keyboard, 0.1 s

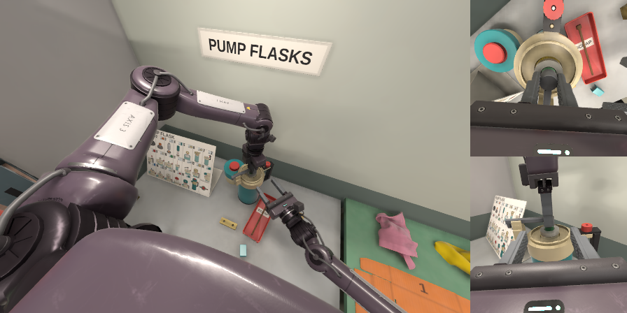R 127 574 315, -49 1 87, 87 -1 49, 66. L 75 582 407, 0 100 0, 47 0 -88, 25. Camera 847, 0 77 63, 100 0 0

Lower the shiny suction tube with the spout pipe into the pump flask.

R> s1 L> f5 x8
